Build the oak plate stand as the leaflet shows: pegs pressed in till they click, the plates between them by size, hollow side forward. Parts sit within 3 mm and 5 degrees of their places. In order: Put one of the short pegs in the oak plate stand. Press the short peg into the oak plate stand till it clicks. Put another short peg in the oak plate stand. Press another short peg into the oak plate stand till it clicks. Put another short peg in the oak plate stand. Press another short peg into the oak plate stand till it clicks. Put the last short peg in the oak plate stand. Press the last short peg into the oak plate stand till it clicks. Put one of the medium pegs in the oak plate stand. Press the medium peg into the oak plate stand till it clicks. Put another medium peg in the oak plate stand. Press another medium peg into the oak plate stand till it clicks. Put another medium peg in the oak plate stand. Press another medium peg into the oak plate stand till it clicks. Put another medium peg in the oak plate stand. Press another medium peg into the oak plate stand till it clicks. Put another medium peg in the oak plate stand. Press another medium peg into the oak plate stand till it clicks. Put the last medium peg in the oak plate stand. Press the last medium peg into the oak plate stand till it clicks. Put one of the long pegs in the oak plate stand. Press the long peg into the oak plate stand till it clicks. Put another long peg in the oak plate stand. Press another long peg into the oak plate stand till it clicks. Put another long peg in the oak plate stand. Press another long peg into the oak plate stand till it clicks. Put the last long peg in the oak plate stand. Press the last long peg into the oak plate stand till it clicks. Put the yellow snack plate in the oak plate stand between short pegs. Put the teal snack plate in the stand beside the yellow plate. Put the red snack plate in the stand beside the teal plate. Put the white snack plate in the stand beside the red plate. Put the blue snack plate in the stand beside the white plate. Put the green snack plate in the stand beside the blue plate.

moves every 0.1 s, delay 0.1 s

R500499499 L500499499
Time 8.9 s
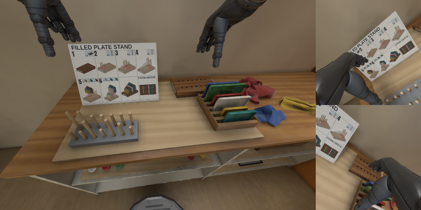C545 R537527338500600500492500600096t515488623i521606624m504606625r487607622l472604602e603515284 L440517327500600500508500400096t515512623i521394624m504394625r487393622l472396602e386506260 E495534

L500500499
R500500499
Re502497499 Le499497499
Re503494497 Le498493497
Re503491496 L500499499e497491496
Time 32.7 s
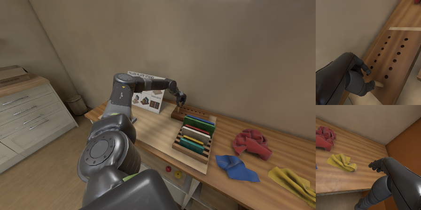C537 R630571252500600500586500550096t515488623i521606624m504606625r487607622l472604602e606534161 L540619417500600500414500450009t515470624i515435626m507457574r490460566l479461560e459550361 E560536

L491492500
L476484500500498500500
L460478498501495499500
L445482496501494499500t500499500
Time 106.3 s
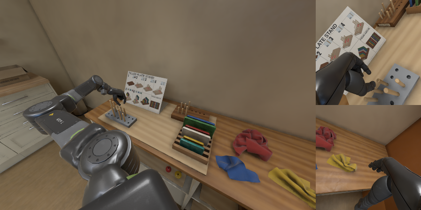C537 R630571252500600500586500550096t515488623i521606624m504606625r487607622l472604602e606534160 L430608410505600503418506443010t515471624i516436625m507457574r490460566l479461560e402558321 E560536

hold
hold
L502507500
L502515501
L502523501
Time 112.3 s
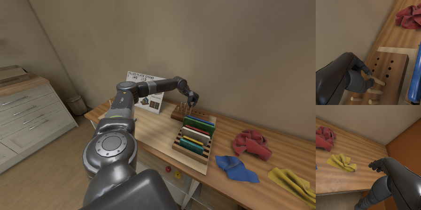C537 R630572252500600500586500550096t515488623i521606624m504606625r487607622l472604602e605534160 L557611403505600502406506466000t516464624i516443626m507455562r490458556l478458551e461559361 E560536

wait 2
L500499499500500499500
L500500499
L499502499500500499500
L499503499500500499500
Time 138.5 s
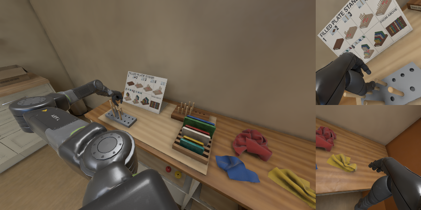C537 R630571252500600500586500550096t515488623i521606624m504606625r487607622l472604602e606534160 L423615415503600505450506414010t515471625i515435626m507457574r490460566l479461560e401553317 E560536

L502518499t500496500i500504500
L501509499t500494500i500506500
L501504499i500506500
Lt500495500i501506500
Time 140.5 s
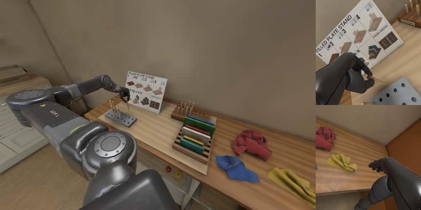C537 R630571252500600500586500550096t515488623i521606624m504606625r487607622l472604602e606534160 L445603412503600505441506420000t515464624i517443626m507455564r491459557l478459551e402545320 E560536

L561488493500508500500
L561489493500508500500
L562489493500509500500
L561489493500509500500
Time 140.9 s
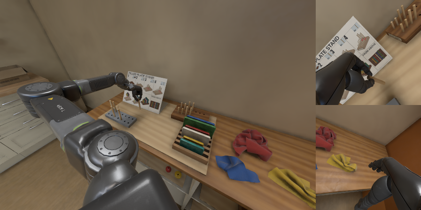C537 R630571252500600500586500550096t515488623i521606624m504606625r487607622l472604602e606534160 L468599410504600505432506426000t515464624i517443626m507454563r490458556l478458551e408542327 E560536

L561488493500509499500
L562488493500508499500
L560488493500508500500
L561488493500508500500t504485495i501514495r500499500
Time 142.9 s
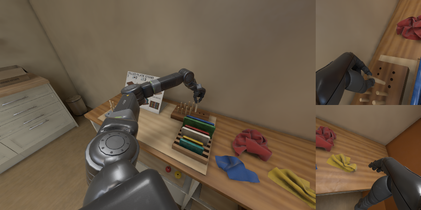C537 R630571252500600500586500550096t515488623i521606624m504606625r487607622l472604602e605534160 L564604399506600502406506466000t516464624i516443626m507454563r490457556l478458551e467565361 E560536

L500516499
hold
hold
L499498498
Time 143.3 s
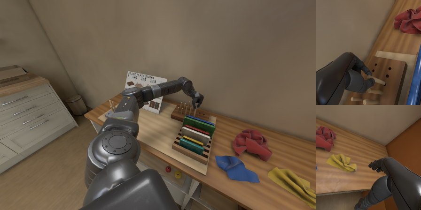C537 R630572252500600500586500550096t515488623i521606624m504606625r487607622l472604602e605534160 L564611399505600502406506466000t516464624i516443626m507454563r490457556l478458551e466566360 E560536

hold
L499499498501500500500
L500500498502500501500
L500502498502500502500
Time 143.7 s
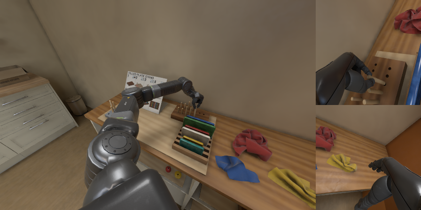C537 R630572252500600500586500550096t515488623i521606624m504606625r487607622l472604602e605534160 L564611399505600503406506466000t516464624i516443626m507454563r490457556l478458551e466566360 E560536

L500503498
L500504498
L499505498
L500504498e499498500
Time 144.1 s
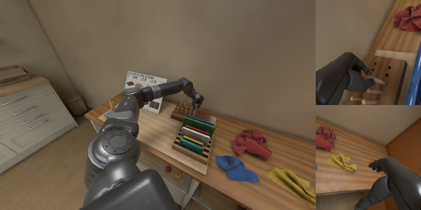C537 R630572252500600500586500550096t515488623i521606624m504606625r487607622l472604602e605534160 L564613399504600504406505466000t516464624i516443626m507454563r490457556l478458551e467567360 E560536

L499501499501500500500
hold
hold
L500499499
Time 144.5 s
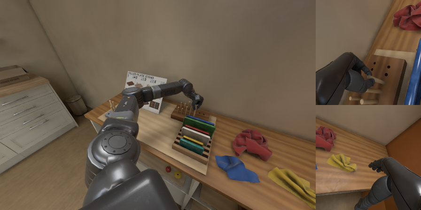C537 R630571252500600500586500550096t515488623i521606624m504606625r487607622l472604602e605534160 L563613399504600504406505466000t516464624i516443626m507454563r490457556l478458551e466566360 E560536

hold
hold
L499499498t500485495i503516494
L498499498
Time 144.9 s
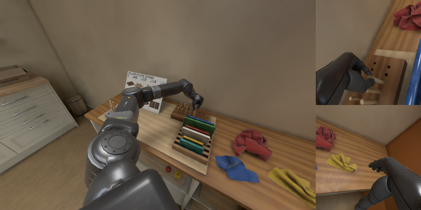C537 R630571252500600500586500550096t515488623i521606624m504606625r487607622l472604602e605534160 L564613399504600504406505466000t516464624i516443626m507454563r490457556l478458551e467566360 E560536

hold
hold
hold
L500500499
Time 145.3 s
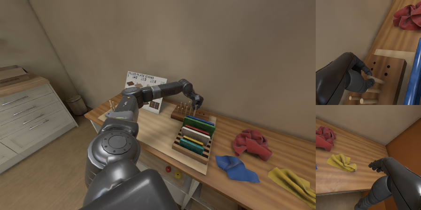C537 R630571252500600500586500550096t515488623i521606624m504606625r487607622l472604602e605534160 L563614399504600505406505466000t515464624i517443626m507454563r490457556l478458551e466566360 E560536

L500502499t501489497i501512496
Lt500496499i500504499
Lt501500500i500499500
Lt501501500i501499500
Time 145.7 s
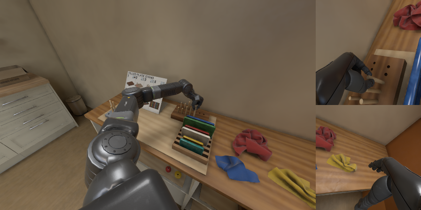C537 R630571252500600500586500550096t515488623i521606624m504606625r487607622l472604602e605534160 L563614399504600505406505466002t515465625i516441626m507454563r490457556l478458551e466566361 E560536

Lt500502500i500498500
Lt500502500i500498500
Lt500506500i499494500m500500502r500501501l500501501
Lt500504500m500499504r500500503
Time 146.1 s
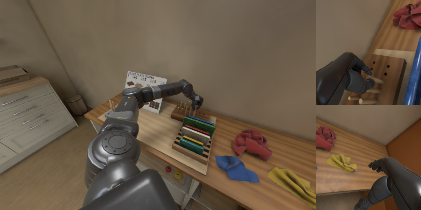C537 R630571252500600500586500550096t515488623i521606624m504606625r487607622l472604602e605534160 L563615399504600504406505466006t515468625i516439626m507454563r490457556l478458551e466566360 E560536

Lm500501505r500502506l500501504
Lm500502507r500501503l501503505
Lr500502506l501501506
Li499501499r500501505
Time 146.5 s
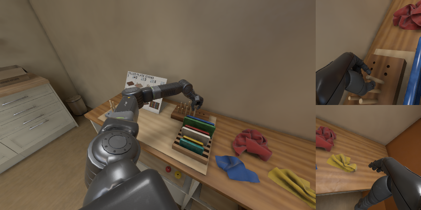C537 R630571252500600500586500550096t515488623i521606624m504606625r487607622l472604602e605534160 L563614399504600504406505466010t515471625i516435626m507456571r490459562l478461556e466566360 E560536

L499496498m499500502l500499503
L499487498m499500502l500500502
L499478499r500500501
L501477500499500501500m500500502
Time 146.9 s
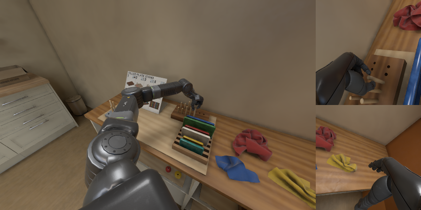C537 R630571252500600500586500550096t515488623i521606624m504606625r487607622l472604602e605534160 L563611399504600505406505466010t515471625i515436625m506457573r490460566l478461559e466565360 E560536

L504484500497500502500
L509492502496500503500
L512497503497500503500
L511501503
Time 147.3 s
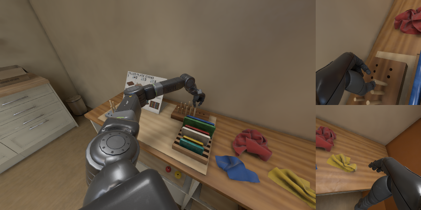C537 R630571252500600500586500550096t515488623i521606624m504606625r487607622l472604602e605534160 L566607400501600500406501466010t515471625i515436625m506457574r490460566l478461560e472565361 E560536

L506504501
L500508500500500500500
L498512500
L497514500
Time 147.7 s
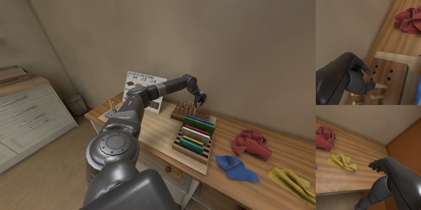C537 R630571252500600500586500550096t515488623i521606624m504606625r487607622l472604602e605534160 L567610400500600500406500466009t515470625i515436625m506457574r490460566l478461560e474566361 E560536

L497516500
L497515500t500501500
L497514500
Lt500503501
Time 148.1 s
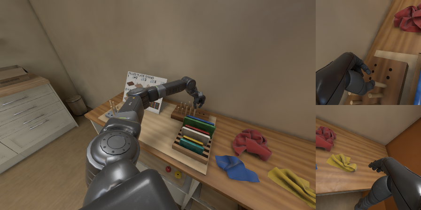C537 R630571252500600500586500550096t515488623i521606624m504606625r487607622l472604602e606534161 L567612401501600500406501466006t515467623i515436625m506457574r490460566l478461560e474567361 E560536

Lt500505501
hold
L499512501t500507502
Lt500507502
Lt499508502
L497506500t499508502
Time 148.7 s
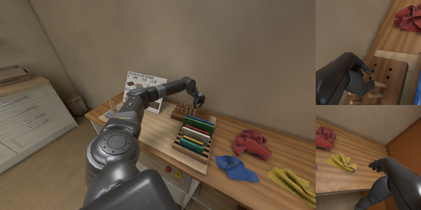C537 R630571252500600500586500550096t515488623i521606624m504606625r487607622l472604602e606534161 L567612402500600500406500466007t515468623i515436625m506457574r490460566l478461560e474567361 E560536

L495497500
L485489502500498500500t500508502
L469483504501495500500t500503501
L452483505502492500500t500497500
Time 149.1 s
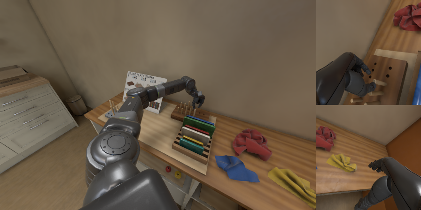C537 R630572252500600500586500550096t515488623i521606624m504606625r487607622l472604602e605534160 L563610401500600500407499464015t515476625i515436625m506457574r490460566l478461560e468565360 E560536

L441488504502490501500t500495499
L439493504502490501500
L438496505502490501500
L439497506502490501500
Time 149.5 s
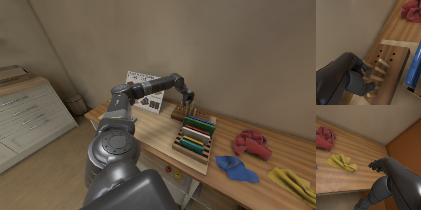C537 R630571252500600500586500550096t515488623i521606624m504606625r487607622l472604602e606534160 L542607404498600503412500453010t515471624i515436625m506457574r490460566l478461560e448559358 E560536

L438496506502490501500
L438495506502490501500
L439495505502490501500
L438496506501490501500e463478476
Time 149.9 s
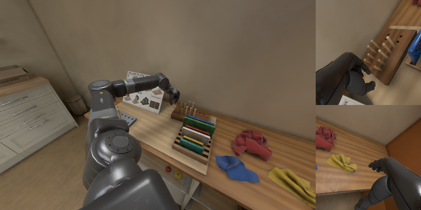C537 R630571252500600500586500550096t515488623i521606624m504606625r487607622l472604602e606534160 L518606407497600506419501442010t515471624i515436625m506457574r490460566l478461560e431550350 E560536

L438496506501490501500e465481474
L438496506502490501500
L438496506502490502500
L439496506502490502500
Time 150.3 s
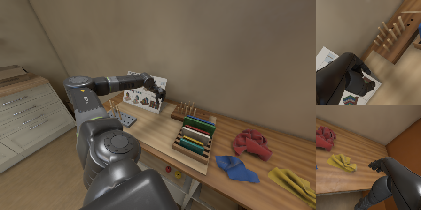C537 R630571252500600500586500550096t515488623i521606624m504606625r487607622l472604602e606534160 L495605409495600507427502431010t515471624i515436625m506457574r490460566l478461560e418542340 E560536

L440496506502490502500
L440496506502490501500
L439496507502490501500
L439496507502490501500
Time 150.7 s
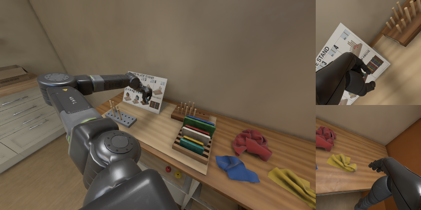C537 R630571252500600500586500550096t515488623i521606624m504606625r487607622l472604602e606534160 L471604412492599509437502422010t515471624i515436625m506457574r490460566l478461560e410537330 E560536

L438496507502490502500
L439496506502490502500
L440495506502490501500
L440496506502490501500
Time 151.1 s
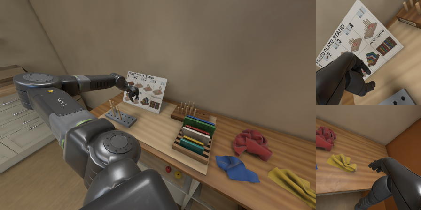C537 R630571252500600500586500550096t515488623i521606624m504606625r487607622l472604602e606534160 L447602415490599510448503415010t515471624i515436625m506457574r490460566l478461560e405535322 E560536

L440496507502490501500
L442499507502490502500
L445503506502490502500
L457510504502492501500
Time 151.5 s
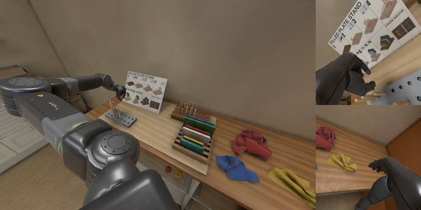C537 R630571252500600500586500550096t515488623i521606624m504606625r487607622l472604602e606534160 L422602418487598511461505408010t515471624i515436625m506457574r490460566l478461560e402537317 E560536

L476517502
L492517501
L500510501500500501500
hold
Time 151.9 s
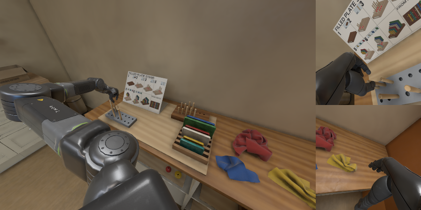C537 R630571252500600500586500550096t515488623i521606624m504606625r487607622l472604602e606534160 L415608419486598512465506407010t515471624i515436625m506457574r490460566l478461560e402540317 E560536

L502499499
hold
L501500499
L502506500
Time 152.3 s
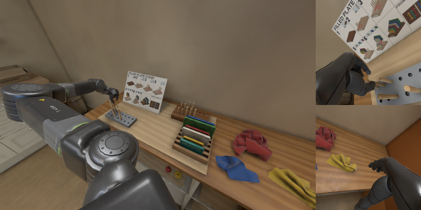C537 R630571252500600500586500550096t515488623i521606624m504606625r487607622l472604602e606534160 L415608419486598512465506407010t515471624i515436625m506457574r490460566l478461560e402540317 E560536

L504514500
L504523500
L503527500
L501524500
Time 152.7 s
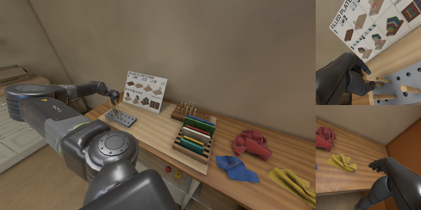C537 R630571252500600500586500550096t515488623i521606624m504606625r487607622l472604602e606534160 L415615419486598512465506407010t515471624i515436625m506457574r490460566l478461560e402543319 E560536

L501518500t500498500i500502500
L501510499t500496500i500504500
Lt500496500i500504500
L501500499t500496500i501505500
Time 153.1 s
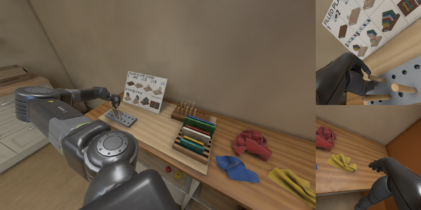C537 R630571252500600500586500550096t515488623i521606624m504606625r487607622l472604602e606534160 L415622419486598512465506407006t515468624i515438625m506457574r490460566l478461560e403544320 E560536

Lt500496500i501505500
Lt500496500i501505500
Lt500499500i500501500
Lt501494498i501506498m500500499r500500499l501500499
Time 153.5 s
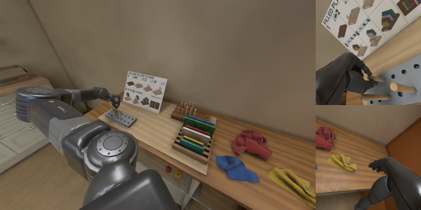C537 R630571252500600500586500550096t515488623i521606624m504606625r487607622l472604602e606534160 L415622419486598512465506407002t515466625i516442626m506456575r490460566l478461560e403545321 E560536

Lt501489496i501511496m500500497r500500497l501500497
Lt501486495i502514495
L503499500i502513495m500500497r500500497l501500497
Lt502486496i503514495m500500497r500500497l501500498
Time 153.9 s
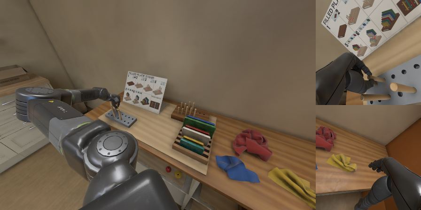C537 R630571252500600500586500550096t515488623i521606624m504606625r487607622l472604602e606534160 L415622419486598512465506407000t515464624i516443625m506456572r490460563l479461557e403544321 E560536

Lm500500497l500500498
Li502514495m500500497r500500497l500500498
hold
Lm500500497r500499497l500499498
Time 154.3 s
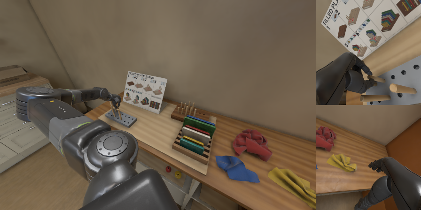C537 R630571252500600500586500550096t515488623i521606624m504606625r487607622l472604602e606534160 L416622419486598512465506407000t515464624i516443626m506456568r490460560l479461554e403544321 E560536

L501494500
L501486500t502486495m500500497r500499498l500499498
L502474500
L504463499m500500497r499499498l500499499
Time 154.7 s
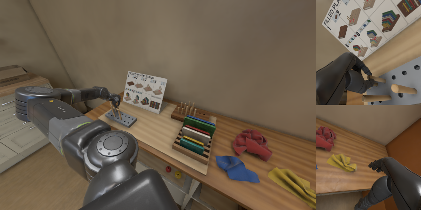C537 R630571252500600500586500550096t515488623i521606624m504606625r487607622l472604602e606534160 L416619419486598512465506407000t515464624i516443625m506456565r490459558l479459552e403543320 E560536

L516462499
L535469498500502500500
L553480498499504500500m500499499r500498499e508484508
L562486499499504500500e511487513
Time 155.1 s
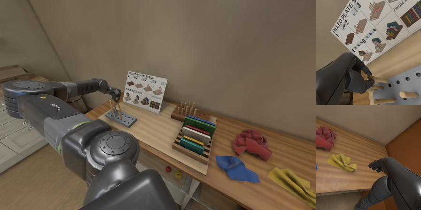C537 R630571252500600500586500550096t515488623i521606624m504606625r487607622l472604602e606534161 L424606419486598512463506407000t515464624i516443626m506456563r490458556l478459551e404536320 E560536

L565489499500504500500e512490515
L563490498500504500500
L563489497500504500500
L563489497500504500500
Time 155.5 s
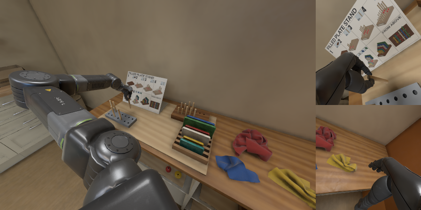C537 R630571252500600500586500550096t515488623i521606624m504606625r487607622l472604602e606534160 L447602418486598512458506409000t515464624i516443626m506455562r490457556l478458551e409533326 E560536

L563489498500504499500
L562489498500504499500
L562489498500504500500
L562489497500504500500
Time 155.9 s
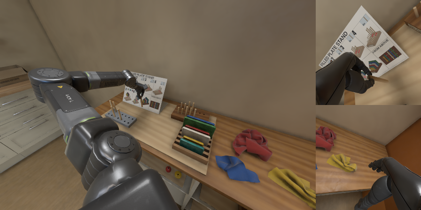C537 R630571252500600500586500550096t515488623i521606624m504606625r487607622l472604602e606534160 L471598418487598513454506412000t515464624i516443626m506455562r490457556l478458551e415535334 E560536

L562489498500504500500
L563489498500504500500
L562490498501504500500
L562489497501504500500
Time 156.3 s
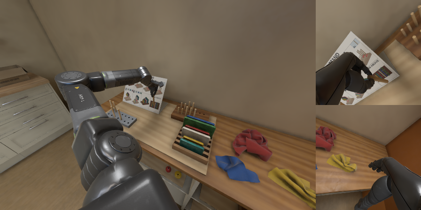C537 R630571252500600500586500550096t515488623i521606624m504606625r487607622l472604602e606534160 L494594417488598513449505414000t515464624i516443626m506455562r490457556l478458551e425544346 E560536

L562489497500504500500
L562489497500504500500
L561489498500504500500
L561489498501504500500e555525520
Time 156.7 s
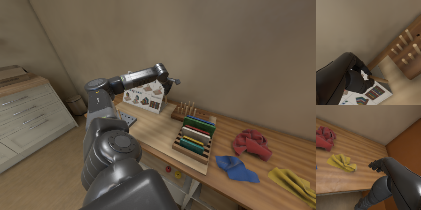C537 R630571252500600500586500550096t515488623i521606624m504606625r487607622l472604602e606534160 L518591416488598514445505417000t515464624i516443626m506455562r490457556l478458551e442557356 E560536

L562489497501504500500e557519516
L561489497501504500500e558513512
L561489496500504499500
L560489497500504499500
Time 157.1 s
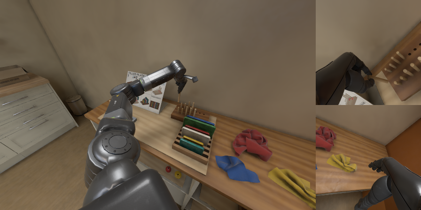C537 R630571252500600500586500550096t515488623i521606624m504606625r487607622l472604602e605534160 L541587416489598515440505420000t515464624i516443626m506455562r490457556l478458551e465563361 E560536

L561489497501504500500
L561490497501504500500
L552503496501504500500
L536526497
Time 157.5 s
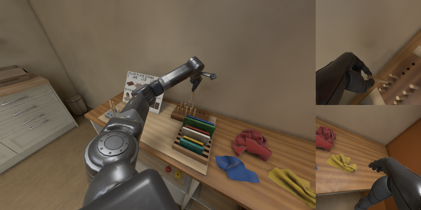C537 R630572252500600500586500550096t515488623i521606624m504606625r487607622l472604602e605534160 L565584415490598515436505423000t515464624i516443626m506455562r490457556l478458551e488563360 E560536

L519546499
L507558499e499521497
L501552499
L498542499
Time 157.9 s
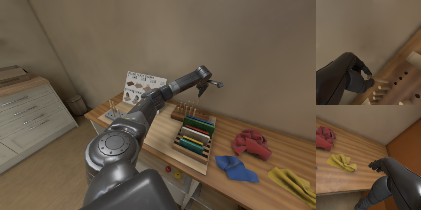C537 R630571252500600500586500550096t515488623i521606624m504606625r487607622l472604602e605534160 L572601415490598516435505424000t515464624i516443626m506455562r490457556l478458551e489570358 E560536

L499525499
hold
hold
hold
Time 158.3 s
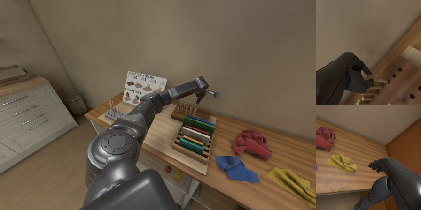C537 R630571252500600500586500550096t515488623i521606624m504606625r487607622l472604602e605534160 L572611415490598516435506424000t515464624i516443626m506455562r490457556l478458551e489573358 E560536

L499498499
hold
hold
L499498499
L498498499
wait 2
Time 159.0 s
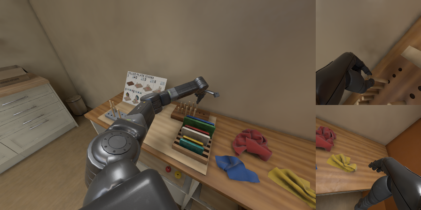C537 R630571252500600500586500550096t515488623i521606624m504606625r487607622l472604602e605534160 L572611415491598516435506424000t515464624i516443626m506455562r490457556l478458551e488573358 E560536

hold
L500499498
L500500498
L500502498
L500504498
L500505498
